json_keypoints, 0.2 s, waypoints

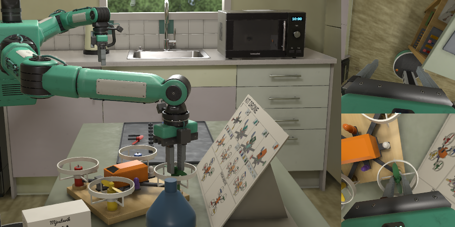R 477 -809 884, -1 0 -100, 93 35 -1, 22. L 418 275 1023, 0 0 -100, 0 -100 0, 110. Base. Camera 157 -2013 1341, 24 94 -24, 97 -25 -1
{"right": {"points": [478.3, -808.7, 1003.7, 458.0, -816.1, 883.9, 496.8, -801.3, 883.6]}, "left": {"points": [418.5, 275.0, 1143.2, 418.2, 210.2, 1023.2, 418.1, 340.2, 1023.3]}, "base": [0.0, 0.0, 0.000]}

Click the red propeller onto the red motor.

{"right": {"points": [476.5, -808.4, 1006.7, 456.4, -815.7, 886.8, 495.2, -801.0, 886.6]}, "left": {"points": [417.5, 276.1, 1143.5, 417.2, 210.9, 1023.6, 417.1, 340.9, 1023.4]}, "base": [-0.1, 0.1, 0.000]}
